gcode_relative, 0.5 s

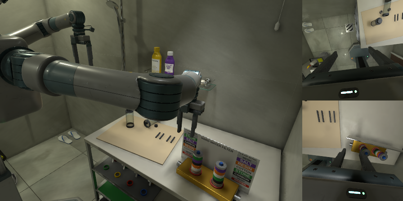R 492 -610 213, 0 0 -100, -2 -100 0, 55. L 490 103 446, 0 0 -100, 0 -100 0, 128. Base. Camera -159 -860 678, 75 52 -41, 57 -82 1

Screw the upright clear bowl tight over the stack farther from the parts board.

T1 G91 G1 X31.6 Y118.1 Z15.6 A0.1 B-0.2 C8.8 S55.2
T2 G91 G1 X0.4 Y0.0 Z-0.2
